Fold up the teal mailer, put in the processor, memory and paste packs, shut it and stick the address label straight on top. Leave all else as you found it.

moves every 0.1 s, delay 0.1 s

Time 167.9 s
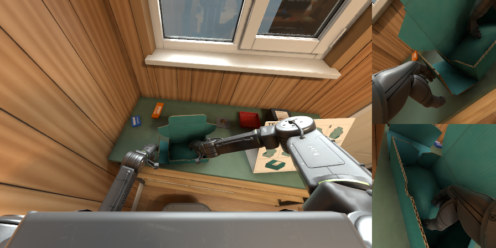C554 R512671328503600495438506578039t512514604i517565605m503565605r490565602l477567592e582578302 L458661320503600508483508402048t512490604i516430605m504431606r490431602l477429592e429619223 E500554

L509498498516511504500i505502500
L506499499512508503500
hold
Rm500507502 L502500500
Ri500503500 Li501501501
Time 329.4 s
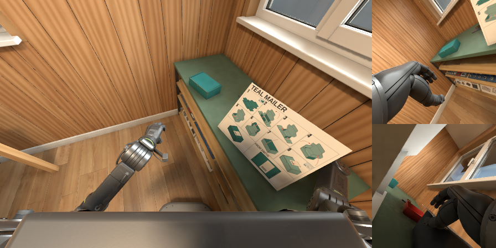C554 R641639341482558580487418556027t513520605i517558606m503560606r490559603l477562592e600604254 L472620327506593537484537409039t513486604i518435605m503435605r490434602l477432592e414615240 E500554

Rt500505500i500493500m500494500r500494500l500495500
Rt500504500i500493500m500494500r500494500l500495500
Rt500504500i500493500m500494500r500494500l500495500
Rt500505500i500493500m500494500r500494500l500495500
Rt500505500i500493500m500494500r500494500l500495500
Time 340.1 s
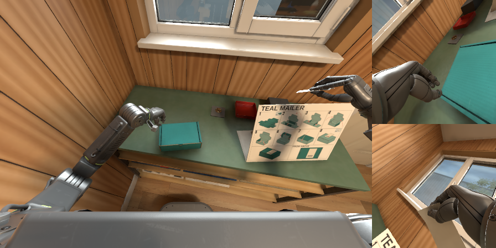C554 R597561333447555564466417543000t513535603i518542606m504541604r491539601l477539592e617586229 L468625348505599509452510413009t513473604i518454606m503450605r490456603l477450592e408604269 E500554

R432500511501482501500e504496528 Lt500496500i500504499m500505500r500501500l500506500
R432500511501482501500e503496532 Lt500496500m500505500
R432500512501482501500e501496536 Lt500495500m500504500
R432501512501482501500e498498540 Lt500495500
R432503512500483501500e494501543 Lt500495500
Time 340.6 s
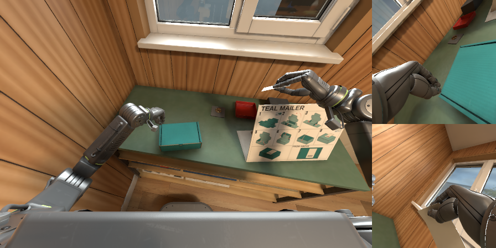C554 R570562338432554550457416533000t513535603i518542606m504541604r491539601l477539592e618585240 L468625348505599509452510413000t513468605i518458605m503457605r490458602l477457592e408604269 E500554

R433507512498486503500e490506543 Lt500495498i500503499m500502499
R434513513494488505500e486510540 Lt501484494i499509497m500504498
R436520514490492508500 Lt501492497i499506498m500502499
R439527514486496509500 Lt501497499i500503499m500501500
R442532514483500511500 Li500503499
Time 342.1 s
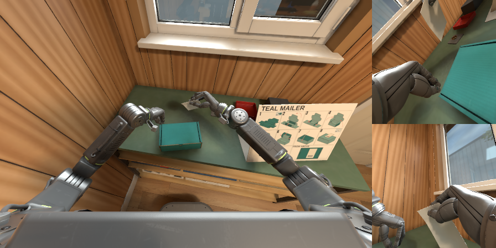C554 R503596354408535515487436576000t513535603i518542606m504542604r491539601l477539592e592603271 L468625348505599509452510413000t512466604i518458606m503459605r490458602l477457592e409604269 E500554

R477538505490503505500
R488536502e471518491 Li499503499
R495533500e476515490 Lt501495499
R499523499e484510492
R500514499e490506496
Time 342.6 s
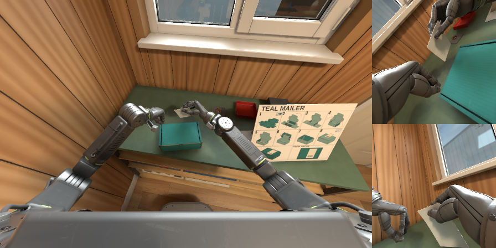C554 R496610356406531513493444583000t513535603i518542606m504542604r491539601l477539592e579611269 L468625348505599509452510413000t512465604i518458606m503459605r490458602l477457592e409604269 E500554

Lt500497499i500502499
R500502499 Lm501500500
Rt500523488i497476486m500497498r500496497
hold
hold
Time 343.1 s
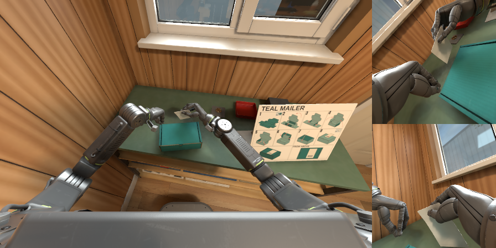C554 R496613356406532514493444583000t513534603i518542605m504541603r490539601l477539592e577612268 L468625348505599509452510413000t512466605i518459605m504459605r490458602l477457592e409604269 E500554

hold
R501499499 L501499499t501496498
hold
Lt501495498
R501499499
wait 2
R501501496500498505500
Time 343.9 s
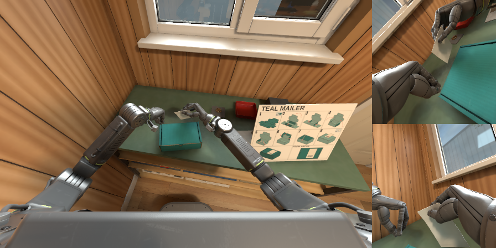C554 R496613356406532514493444583000t513534603i518542605m504541603r490539601l477539592e577612268 L468625348505599509452510413000t512466604i518459605m504459605r490458602l477457592e409604269 E500554

R502503493499497510500
R502506490499495515500 Lt500496499
R503507489499495517500
R503508489499496516500r501497498 Li501500500
R503509490499497513500
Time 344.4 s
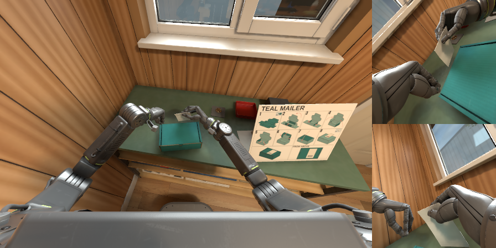C554 R497614353402517508497445583000t513534603i518542605m504541603r490539601l477539592e570616264 L468625348505599509452510413000t512467604i518459605m504459605r490458602l477457592e409604269 E500554

R502510492
R501510494 Li500499500
R500510490500499502500
R501510485
R502510480499500500500
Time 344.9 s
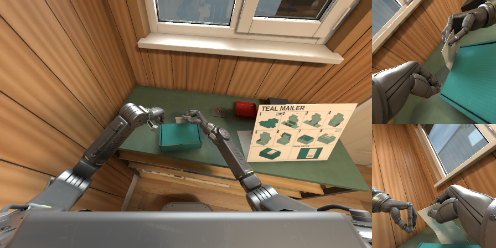C554 R497618350401508506500445584000t513534603i518542605m504542603r490540601l477539592e564618260 L468625348505599509452510413000t512466604i518459605m504459605r490458602l477457592e409604269 E500554

R502511479
R502513479498500500500e505503484
R502514480
R502515481
R502516483499500500500
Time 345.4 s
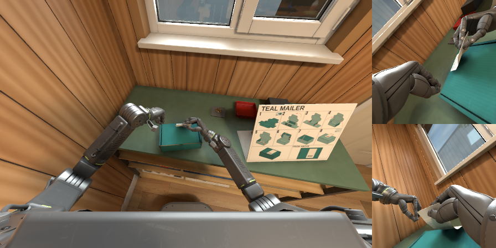C554 R498623341401508506501447585000t513534603i518541605m504542603r490540601l477539592e566620252 L468625348505599509452510413000t512466604i518459605m504459605r490458602l477457592e409604269 E500554

R501517484499500500500
R501517487
R501512490
hold
R501503498m500498499r500498499l500498499
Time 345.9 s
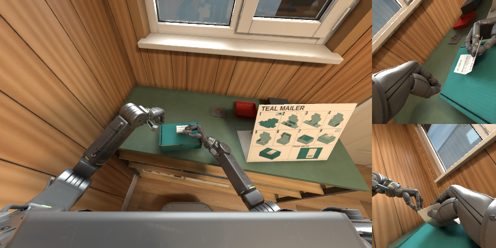C554 R498629337401508506501448585000t513534603i518541605m504541603r490539600l477541592e564621248 L468625349505599509452510413000t512466604i518459605m504459605r490458602l477457592e409604269 E500554

hold
hold
hold
hold
hold
hold
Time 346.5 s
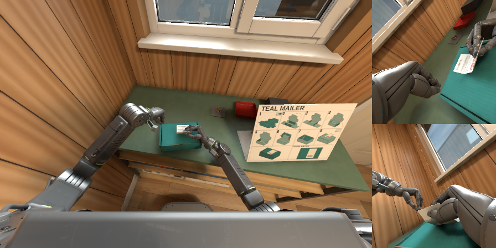C554 R498629337401508506501448585000t513534603i518541605m504541603r490539600l478540592e564621248 L468625348505599509452510413000t512466604i518459605m504459605r490458602l477457592e409604269 E500554

hold
hold
hold
hold
Rr500499500
hold
hold
hold
hold
hold
hold
hold
hold
hold
Rt501524488m500499500l499497499
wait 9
Rr500500501
hold
hold
Rr501497498
hold
hold
Rr500499500l498497498
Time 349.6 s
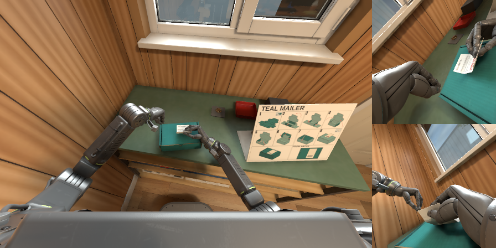C554 R498629337401508506501448585000t513534603i518541605m503541604r490538601l478540592e564621248 L468625348505599509452510413000t512466604i518459605m504459605r490458602l477457592e409604269 E500554

hold
hold
Rr501497499
hold
hold
hold
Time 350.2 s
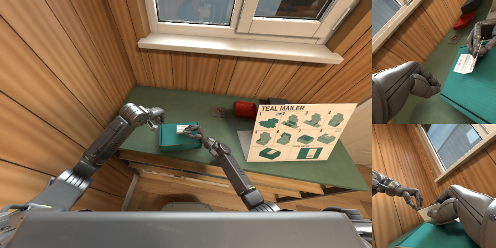C554 R498629337401508506501448585000t513534603i518541605m503541604r490538602l478540591e564621248 L468625348505599509452510413000t512466604i518459605m504459605r490458602l477457592e409604269 E500554

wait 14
Ri497477487r500497498
hold
hold
hold
R500499501499499500500
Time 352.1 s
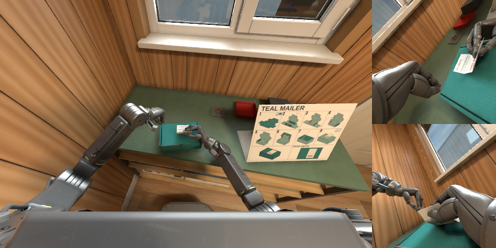C554 R498629337401508506501448585000t513534603i518542605m503541604r490538601l478540591e564621248 L468625348505599509452510413000t512466604i518459605m504459605r490458602l477457592e409604269 E500554

R500499502499498500500
R500499504500498500500
R499499504500498500500t501524488r501497498l497498499
R499499505500498500500
R499499504500498500500
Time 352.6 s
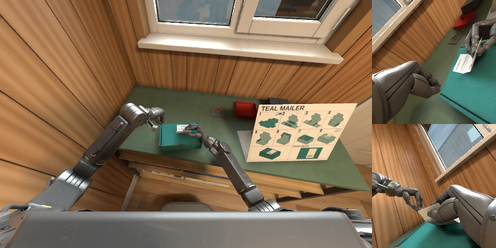C554 R498629338400508504499448585000t513534603i518542605m503541604r490538601l478540591e565621250 L468625348505599509452510413000t512466604i518459605m504459605r490458602l477457592e409604269 E500554

R500498503
hold
hold
hold
hold
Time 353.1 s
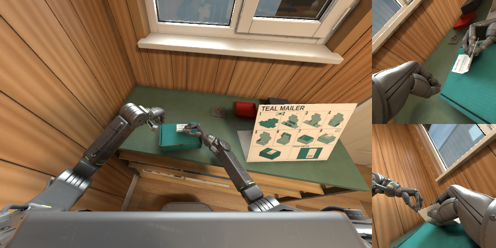C554 R498629339400508502497448585000t513534603i518542605m503541604r490538601l477540591e565620252 L468625348505599509452510413000t512466604i518459605m504459605r490458602l477457592e409604269 E500554

hold
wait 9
L515504502499506501500
L529508504497511502500
L545513506496517503500
L554516507495520504500
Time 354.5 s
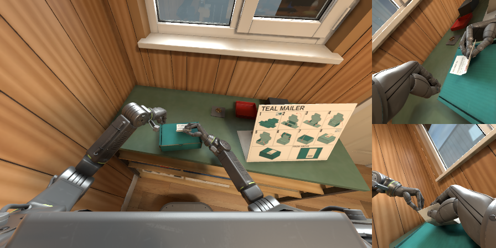C554 R498629339400509502497448585000t513534603i518542605m503541604r490538601l477540591e565620252 L473627349504600507446508416000t512466604i518459605m504459605r490458602l477457592e413605273 E500554

L554517507495520504500
L548518506495518504500
R500500499 L534521505494512505500
L520523502494507506500
L509521501495503505500
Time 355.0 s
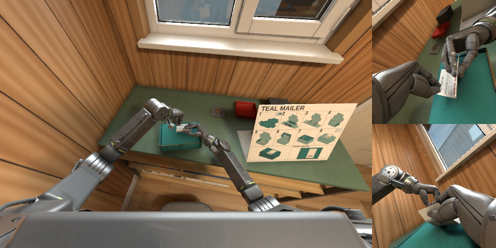C554 R498629339400508502497448585000t513534603i518542605m503541604r490538601l477540591e564620252 L491634352499600498428498431000t512466604i518459605m504459605r490458602l477457592e426603284 E500554

L503517499
hold
Rr501496498l499498500 L500505499t500497498
Lt502485493i499505497m500503498
Lt504472485i498512493m500506496
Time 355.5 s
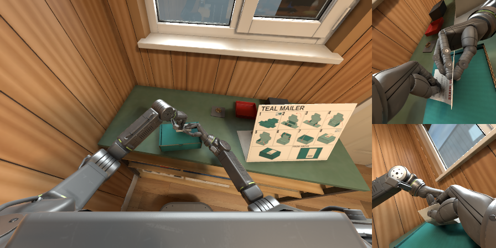C554 R498629339400508502497448585000t513534603i518542605m503541604r490538601l477540591e564620252 L493639352495600495427493432000t512466604i518460605m504460604r490458602l477457592e428603285 E500554

Lt505467481i498516491m500507496
hold
Rt500519492i498483491m501500500r500497498 Lt506473484
Rt500507498i499494498m500499500r500499499l500499500
Rt500499500i500501500m500501500r500501500l500501500 Lt507474484
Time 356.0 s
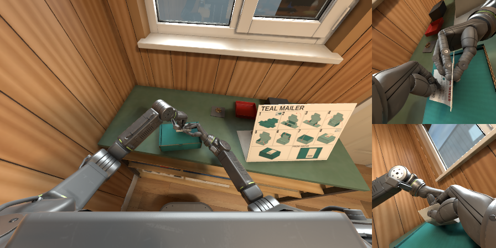C554 R498629339400508502497448585000t513533604i518542605m504541604r490538601l477540591e564620252 L493639352495600495427494432000t510458601i517461604m502460604r490458602l477457592e428603285 E500554

Rt500499500i500501500l499502500
Rt500498500i500503501m500503500r500502500l500503500
Rt500498499i500504500m500503500r500503500l499503500 Lt505481489i499511495m502505498
Rt500495500i500509501m500507501r500507500l501505500 Lt503490494i500507497m502503499
Rt500488500i500514500m500512501r500516501l499512500 Lt502498498i501502499m501501500
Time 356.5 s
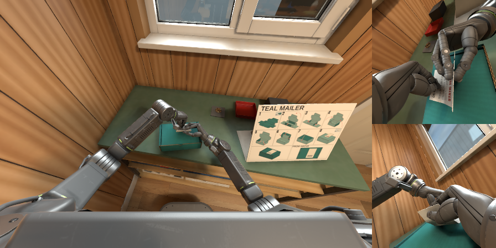C554 R498629339400508502497448585000t513531604i517543606m504544604r490540601l477543591e564620252 L493639352495600495427493432000t510458602i517461604m502460604r490458602l477457592e428603285 E500554

Rt499487500r500513501l499513501 Lt500503500i501499501m500500501
Rt500488501r500509501l500508500 Li500498501
Rt500492501i500503499m500503501r500504500l500505500 Lt500501500
Rl500503500 Li501497501m499499501
Rt501498500 Lm499498501
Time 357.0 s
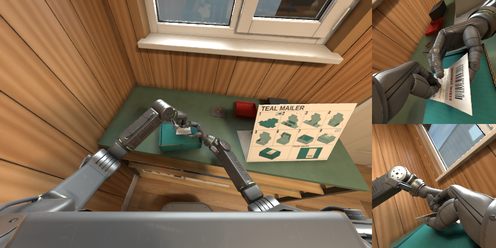C554 R498629339400508502497448585028t512516604i517557606m504556605r490556602l477557591e564620252 L493639352495600495427493432000t511463602i519461604m503460604r490458602l477457592e428603285 E500554

Rt501500500 Lt500500499
Rt501501500
Rt501502500 Lt499500499
Rt501503500 Li502496501
Rt501503500 Lm499497502
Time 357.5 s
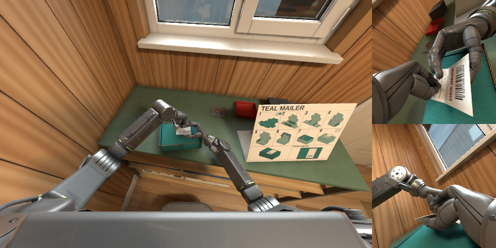C554 R498629339400508502497448585028t512516604i517557605m504557605r490557602l477559592e564620252 L493639352495600495427493432000t511464601i519462604m503461604r490458602l477457592e428603285 E500554

Rt501503500
Lt499500500
Rt500502500
R500500500 Li502495502
hold
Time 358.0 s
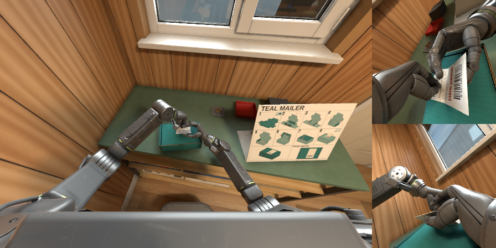C554 R498629339400508502497448585025t513519604i517557605m504557605r490557602l477559592e564620252 L493639352495600495427493432000t511464601i519462604m502461604r490458602l477457592e428603285 E500554

Lt500501500m499496503
Lm499496502
hold
hold
R500500496
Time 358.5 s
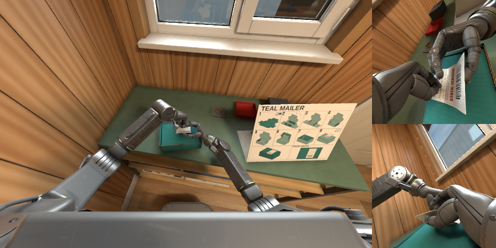C554 R498629339400508502497448585024t513520604i517557605m504557605r490557602l477559592e564620252 L493639352495600495427493432000t511464601i520461604m502460604r490458602l477457592e428603285 E500554

R500500491t499500500
R501500486
R502499481
R504497473t503499501
R508495467500500499500t506498501e517500471
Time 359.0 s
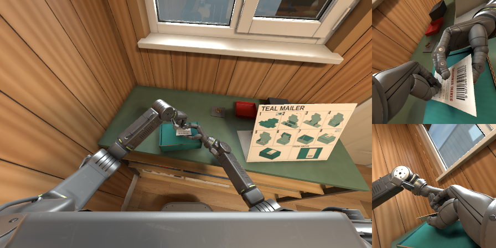C554 R498629335400509502497448585022t506522604i517557605m504557605r490557602l477559592e566621247 L493639352496600495427493432000t511464601i520462604m502460604r490458602l477457592e428603284 E500554

R519492467501501496500t509497501e527496469
R533490472502503492500t506498501e537491470
R545490480503504488500t501501500e544486472
R553489484504505486500t499502500e548482474
R558488486505506485500e549478475
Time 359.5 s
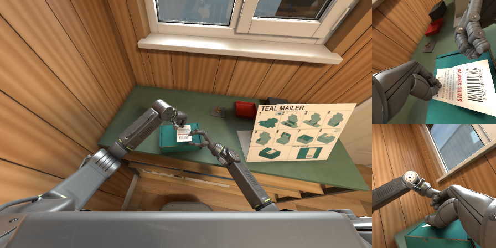C554 R507627326401516505496447585024t514520605i517557605m504557605r490557602l477559592e576619237 L493639353495600495427493432000t511464601i520461605m502460604r490458602l477457592e428603285 E500554

R559487487505506484500e547475475 Lm499497502
R559487487505506484500e544472475
R557488488505505484500
R551489489504505486500
R542491491504504488500 Li501496501
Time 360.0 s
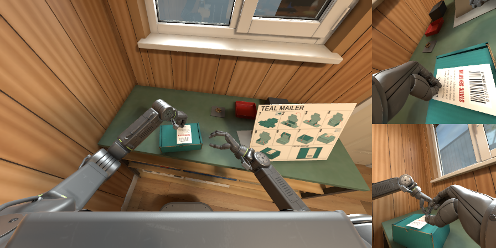C554 R532623320409538516490443581022t513522605i517557605m504557605r490557602l477559592e597607226 L493639353495600495427493432000t511464601i520461604m502460604r490458602l477457592e428603285 E500554

R527494494
R514496497
R505498499
hold
Lt499500500
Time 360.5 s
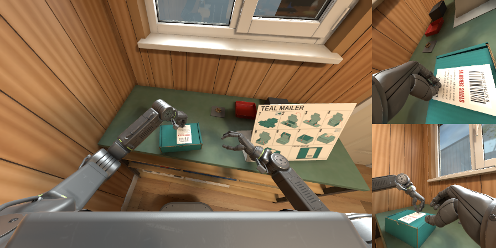C554 R541621319413545520487441580022t513522605i517557605m504557605r490557602l477559592e601603223 L493639353495600495427493432000t511464601i520461604m502460604r490458602l477457592e428603285 E500554

hold
L499503499
L502498499501497500500i501497501
L506492497501494499500
L516491495501490499500
L523493493501488499500m500499501
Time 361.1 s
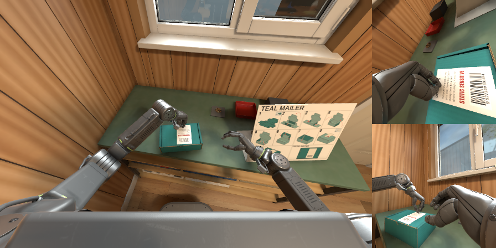C554 R542621319413545520488441580022t513522605i517557605m504557605r490557602l477559592e601603222 L494638352496600495429494429000t511464601i521458605m502458605r490458602l477457592e429604284 E500554

L523500493500490500500t502488496i498507498m501503499
L517507494499494501500t504477488i497514494m501507496
L509509496t505473484i497516492m501509494
Lt503484491i500511495m502506496
L501499494501499499500t503492496i504505498m502505498
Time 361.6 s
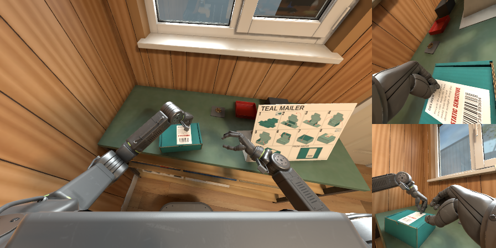C554 R542621318413545520488441580022t513522605i517557605m504557605r490557602l477559592e601603222 L501639350496600495437493423000t509457599i515461604m501457605r490458602l477457592e434605284 E500554

L501493489t502501500i505500501m501502500
L502492480501500499500t501506501i505497501m501501500e490503493
L502494473m501501500e485500495
L502502473t499505501e486500495
L502509479499500501500i501498501
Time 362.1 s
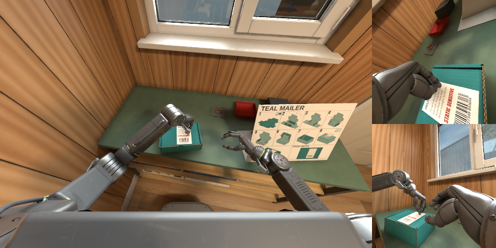C554 R542621318413545520488441580022t513522605i517557605m504557605r490557602l477559592e600603222 L502637345496600496437495422000t511460599i520460605m502457606r490458602l477457592e432606282 E500554

L501510488m501501499
L500507494
L496498497i499501500
L490492497500501499500i499501500m500501500
L481491498i498502499e479494500
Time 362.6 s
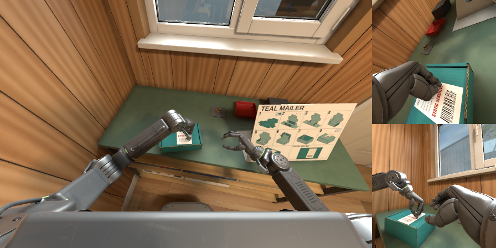C554 R542621318413545520488441580022t513522605i517557605m504557605r490557602l477559592e600603222 L502639340496600495438494422000t511463600i521458606m503458605r490458602l477457592e430607281 E500554

L474493499501500499500t499500500e471489501
L475501499500500500500t499500501e474490500
L481508499499500501500m501502499
L489510499
Lt499500500
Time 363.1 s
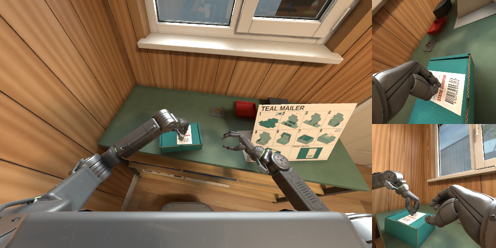C554 R542621318413545520488441580022t513522605i517557605m504557605r490557602l477559592e601603222 L495638340496600496437494422000t510463601i519459605m503458606r490458602l477457592e421604281 E500554

L498498495500500500500i499502500
L499492489501500499500
L500491479
L501493471
L502502473499500500500
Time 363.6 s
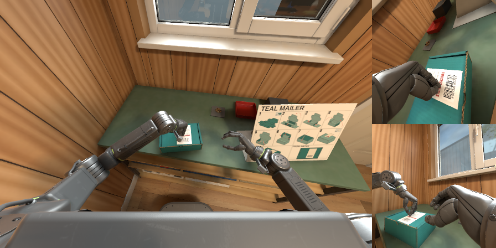C554 R542621318413545520488441580022t513522605i517557605m504557605r490557602l477559592e601603222 L493637336496600496437495422000t510464601i518460605m503458606r490458602l477457592e419605278 E500554

L502509480
L501511488498500501500
hold
L503498497500500500500
L507490498501500499500e501495508
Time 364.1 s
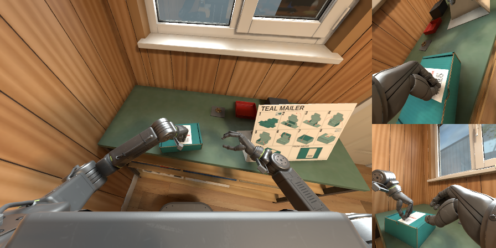C554 R542621319413545520488441580022t513522605i517557605m504557605r490557602l477559592e601603222 L494639330496600495437493422000t510464601i518460605m503459605r490458602l477457592e418606275 E500554

L517489500m500501500e506493516
L524492501m500501499e514494518
L524502502500500500500
L518509501499500501500
L510511500
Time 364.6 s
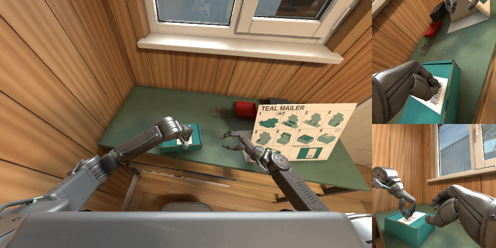C554 R542621319413545520488441580022t513522605i517557605m504557605r490557602l477559592e601603222 L500637331496600496437494422000t510464601i518460605m503458606r490458602l477457592e422605280 E500554

hold
L501498499
L500491499501500499500
L500490499i500501500
hold
